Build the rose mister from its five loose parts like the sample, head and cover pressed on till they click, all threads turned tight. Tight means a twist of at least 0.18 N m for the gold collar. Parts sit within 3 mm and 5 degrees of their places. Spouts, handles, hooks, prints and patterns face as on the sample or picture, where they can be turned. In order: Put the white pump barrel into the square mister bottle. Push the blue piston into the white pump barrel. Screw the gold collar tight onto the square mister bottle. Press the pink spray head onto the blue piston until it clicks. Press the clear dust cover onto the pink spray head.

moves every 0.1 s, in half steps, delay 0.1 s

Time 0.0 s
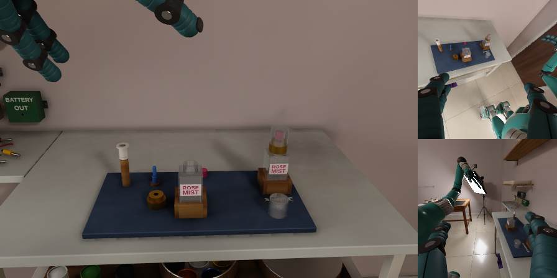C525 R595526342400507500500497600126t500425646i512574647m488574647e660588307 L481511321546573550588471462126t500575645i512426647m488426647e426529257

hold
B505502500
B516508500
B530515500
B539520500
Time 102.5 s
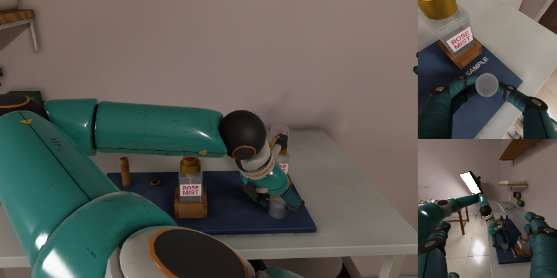C525 R588526364400507500500497600126t500425646i512574647m488574647e653588328 L538596385540581543573500432031t500524645i512476646m488477646e441543344

L487456498500496500500
L472446495500490500500
L451442490500482500500e472460461
L433448486500478500500e463458445
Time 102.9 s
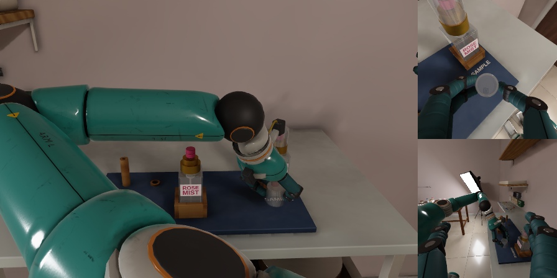C525 R588526364400507500500497600126t500425646i512574647m488574647e653588328 L534587384539581545576500435031t500524645i512476646m488477646e439538341

L425450484500474500500
L425452484500474500500
L426452486500474500500
L426452486498474501500
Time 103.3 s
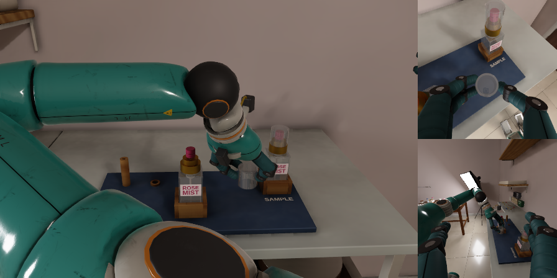C525 R588526364400507500500497600126t500425646i512574647m488574647e653588329 L519576381530581551586500450031t500524645i512476646m488477646e430530327

L425452484498474501500
L428452485500474500500
L436458487500478500500
L446464488500482500500
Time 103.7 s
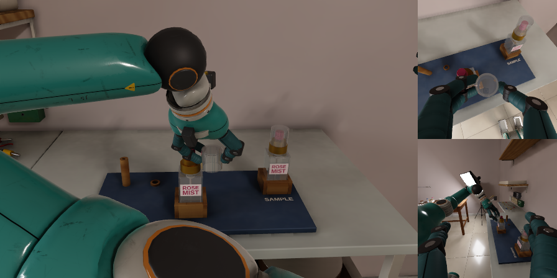C525 R588526364400507500500497600126t500425646i512574647m488574647e653588328 L502565378519581556595500468031t500524645i512476646m488477646e424526312

L459474492500486500500
L473484496500490500500
L487492498
L497498499498498501500
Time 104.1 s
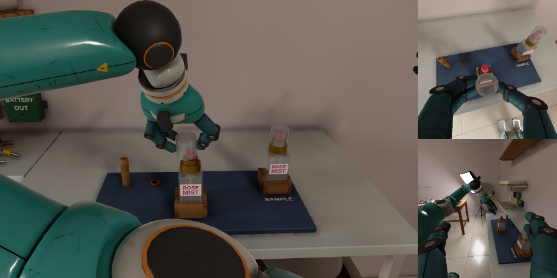C525 R588526364400507500500497600126t500425646i512574647m488574647e653588328 L492559376513581558598500478031t500524645i512476646m488477646e422524303

hold
hold
hold
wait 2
L502500512
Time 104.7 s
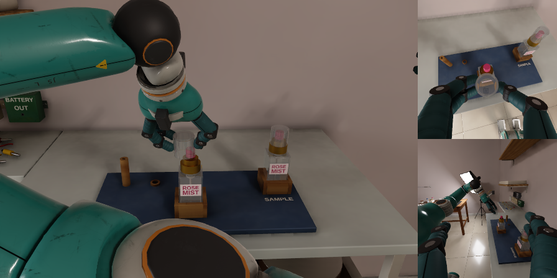C525 R588526364400507500500497600126t500425646i512574647m488574647e653588329 L492559376512581557598500479031t500524645i512476646m488477646e422524304

L505500527498500501500
L508502539496500502500
L508504544496500502500
L507510542
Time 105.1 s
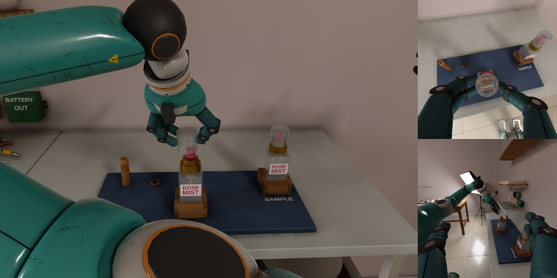C525 R588526364400507500500497600126t500425646i512574647m488574647e653588329 L493559382512582556598500479031t500524645i512477646m488477646e423525309

L506518536498500501500
L503526519
L501530506
L500526500
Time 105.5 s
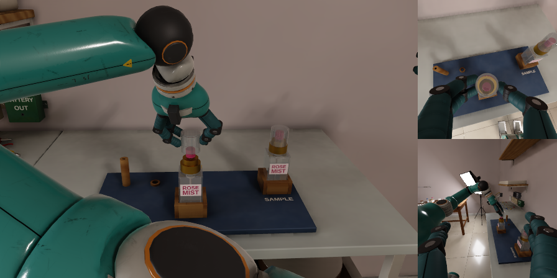C525 R588526364400507500500497600126t500425646i512574647m488574647e653588329 L494564388511583554598500479031t500524645i512477646m488477646e425527316

L499520498
L500516500
L500514500
L500508500
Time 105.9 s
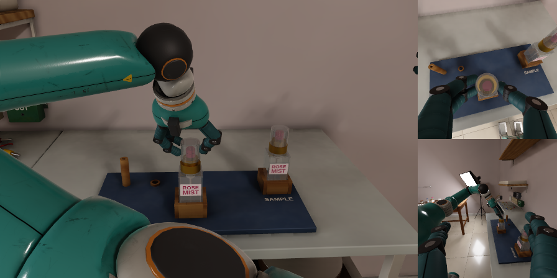C525 R588526364400507500500497600126t500425646i512574647m488574647e653588329 L494568388511583555598500479031t500524645i512476646m488477646e425527316

hold
hold
L500508500t500479492i500516494m500516495
L500514500t500466483i500527489m500527489
L499520498t500460477i500533485m500532485
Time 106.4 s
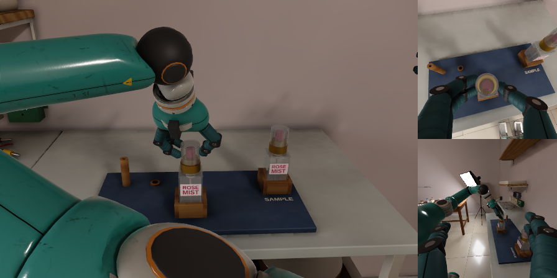C525 R588526364400507500500497600126t500425646i512574647m488574647e653588329 L494569388511583555598500479030t500524645i512477646m488477646e425527315

L500526500497500499500
L498530501m500532486
L498534501i500532486
hold
